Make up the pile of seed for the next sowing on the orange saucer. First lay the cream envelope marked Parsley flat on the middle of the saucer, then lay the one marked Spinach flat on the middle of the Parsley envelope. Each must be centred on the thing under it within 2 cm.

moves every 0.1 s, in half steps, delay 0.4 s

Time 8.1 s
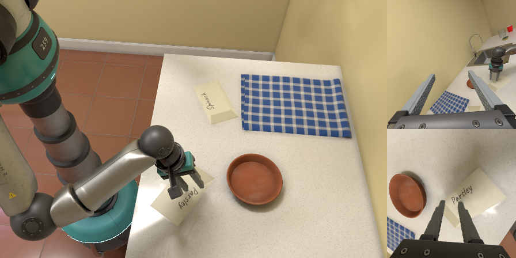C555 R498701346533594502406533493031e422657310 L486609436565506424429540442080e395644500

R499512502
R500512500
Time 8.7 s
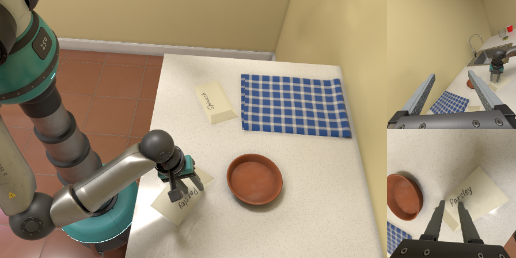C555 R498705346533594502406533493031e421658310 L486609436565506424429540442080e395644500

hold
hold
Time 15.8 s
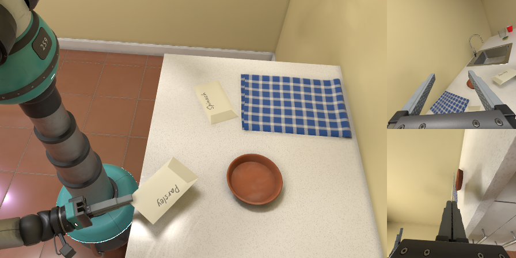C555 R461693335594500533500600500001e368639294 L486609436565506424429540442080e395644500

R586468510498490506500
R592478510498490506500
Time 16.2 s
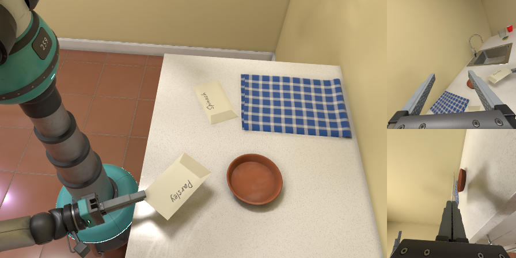C555 R471688336593502536498600498001e372638292 L486609436565506424429540442080e395644500

R594500510496488507500
R593502508496488507500
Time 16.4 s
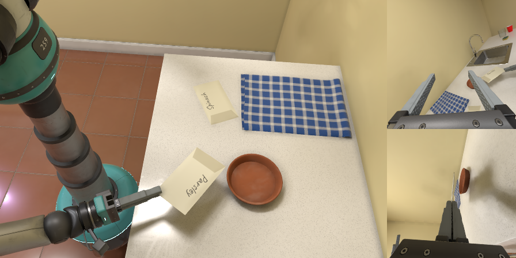C555 R481684337592504540496600498001e377639290 L486609436565506424429540442080e395644500

R587504509498490506500
R579510507499492504500
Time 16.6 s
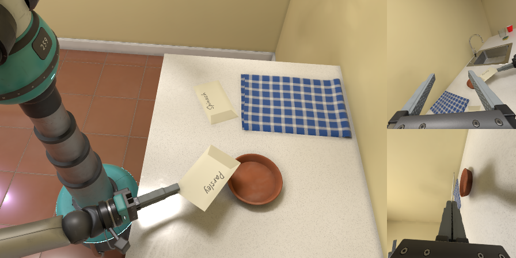C555 R492684338590507544494600496001e384641290 L486609436565506424429540442080e395644500

R563522507
R549530505499498502500
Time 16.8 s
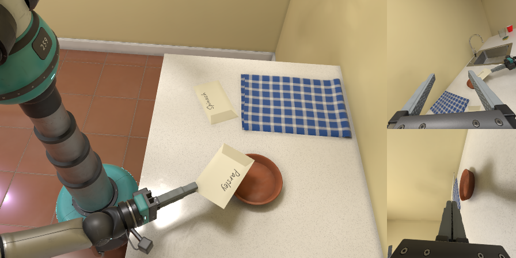C555 R502684340587510548491599494001e394642289 L486609436565506424429540442080e395644500

R534530503e545506518
R526526501e537504516
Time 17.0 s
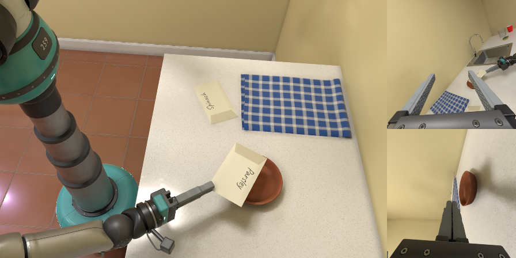C555 R511685341585513551489599493001e404642290 L486609436565506424429540442080e395644500

R514516502
hold
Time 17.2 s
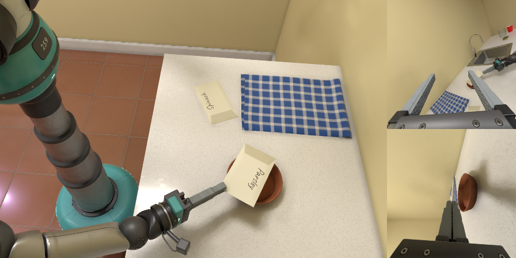C555 R518688341584513553489599493001e411643292 L486609436565506424429540442080e395644500

hold
hold
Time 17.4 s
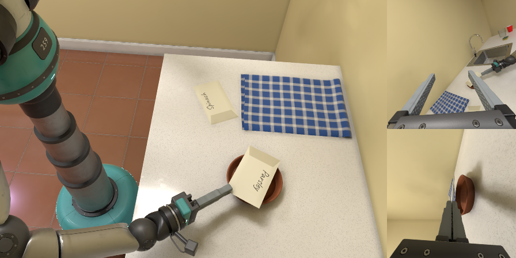C555 R521691342584514553489599492001e417644294 L486609436565506424429540442080e395644500

R500506503
R502510507500502500540
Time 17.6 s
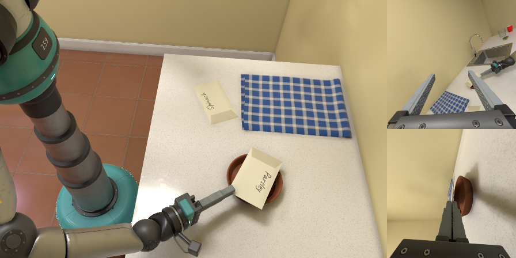C555 R522693342584514553489599493001e419644295 L486609436565506424429540442080e395644500

R500508506500500500540
R499502502500500500540
R500500500500500500540
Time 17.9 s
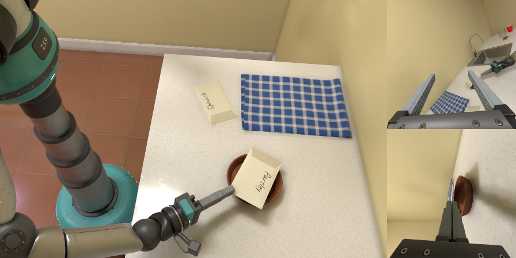C555 R522693342584514553488599492001e419644295 L486609436565506424429540442080e395644500

R500500500500500500540
R500500500500500500540
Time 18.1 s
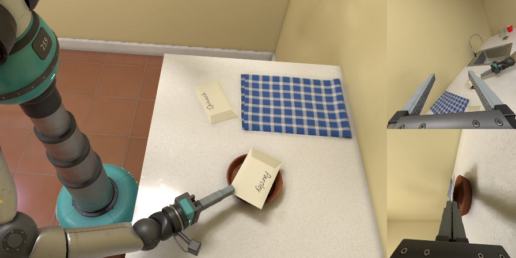C555 R522694343584514552488599493001e419645296 L486609436565506424429540442080e395644500

R500500500500500500540
R500500500500500500539
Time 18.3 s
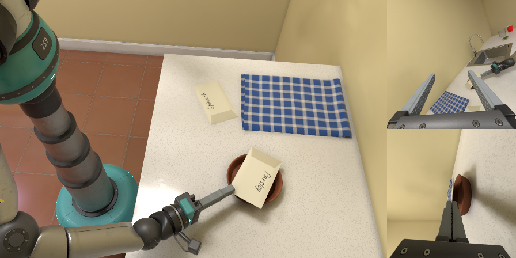C555 R522694343584514552488599493003e419646296 L486609436565506424429540442080e395644500

hold
hold
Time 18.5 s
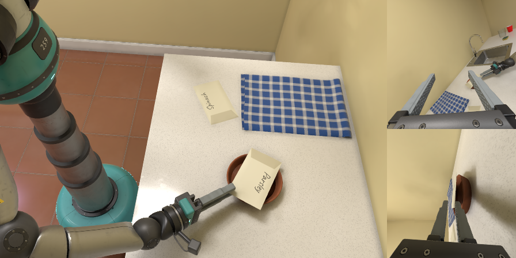C555 R522694343584514552488599493021e419646296 L486609436565506424429540442080e395644500

hold
hold
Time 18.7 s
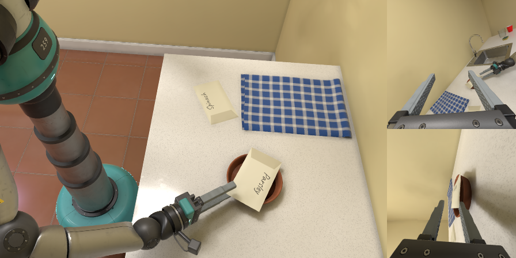C555 R522694343584514552488599493039e419646296 L486609436565506424429540442080e395644500

hold
hold
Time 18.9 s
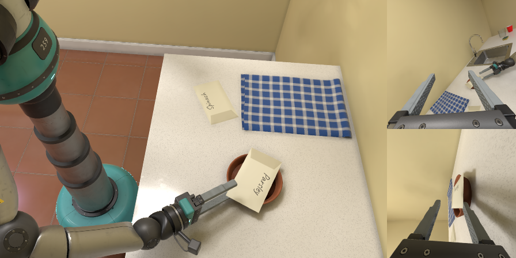C555 R522694343584514552488599493057e419646296 L486609436565506424429540442080e395644500

R482500490
R463498476499500502495
